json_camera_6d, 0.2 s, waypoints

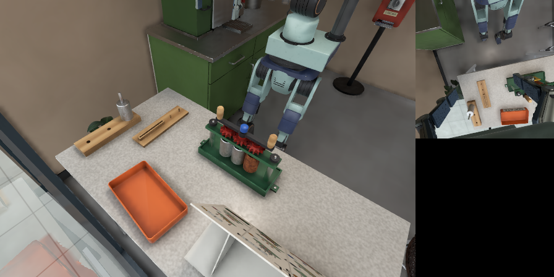R 29 -431 762, -3 67 74, 80 46 -38, 138. Base. Camera 671, 2 -67 -75
{"arm": {"position": [0.029, -0.431, 0.762], "rotation": [0.596, -0.585, 0.550, 0.803, 0.459, -0.381], "gripper": 0.138}, "base": [0.000, 0.000, 0.000]}

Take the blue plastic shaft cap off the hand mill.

{"arm": {"position": [0.027, -0.429, 0.762], "rotation": [0.596, -0.589, 0.547, 0.803, 0.459, -0.381], "gripper": 0.138}, "base": [0.040, -0.004, 0.000]}
